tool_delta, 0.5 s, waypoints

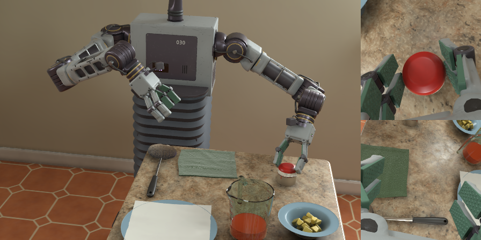R -20 673 1559, 68 71 -19, -26 -1 -97, 100. L 372 849 1531, -36 74 -56, -85 -1 53, 61. Camera 916, 1 41 91, 100 -2 0

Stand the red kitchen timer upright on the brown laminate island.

R500500500 L500500500500500500530
